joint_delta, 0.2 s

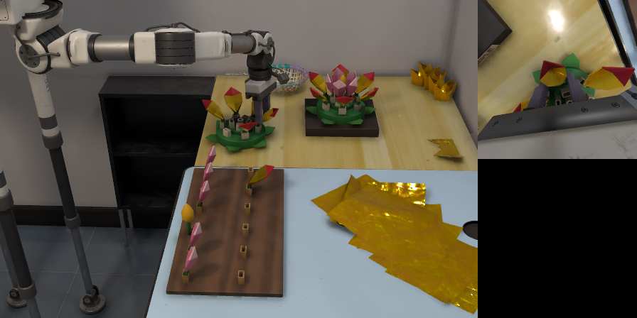R joints 12 97 -109 86 94 -76 90, 755 248 70, 6 -10 -99, -31 -95 7, 38. Torso joints 610. Base. Camera 999 -1337 942, -17 83 -54, 98 18 -3

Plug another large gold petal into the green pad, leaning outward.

R500499500500500501500524 B500500500
